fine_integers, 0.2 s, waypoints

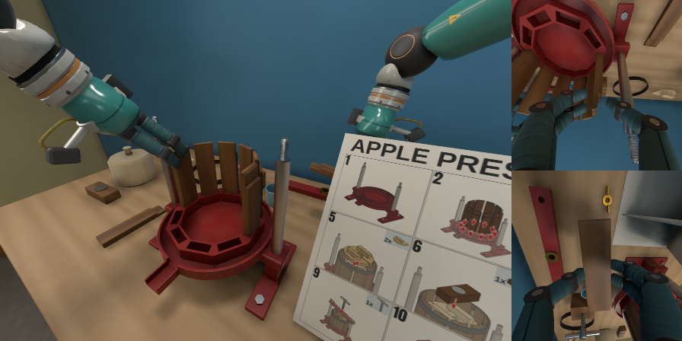R 556 -202 147, -2 24 -97, -92 38 11, 31, tips 0 -23 144, 12 25 146, -12 25 146. L 503 157 214, 52 -35 -78, 53 85 -3, 26, tips 0 22 145, 12 -21 147, -12 -21 146. Base. Head 0 28. Camera 199 0 345, 88 0 -47, 0 -100 0
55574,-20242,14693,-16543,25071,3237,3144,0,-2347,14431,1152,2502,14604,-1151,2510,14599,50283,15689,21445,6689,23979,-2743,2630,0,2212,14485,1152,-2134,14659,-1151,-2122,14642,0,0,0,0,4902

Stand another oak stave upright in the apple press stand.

54145,-19897,20542,-16769,23777,5109,1649,0,574,13030,1151,-82,13694,-1152,19,13698,49934,14287,25616,9272,23529,-2153,3055,0,2412,14585,1152,-2376,14657,-1151,-2328,14639,5,25,-1,2,4898
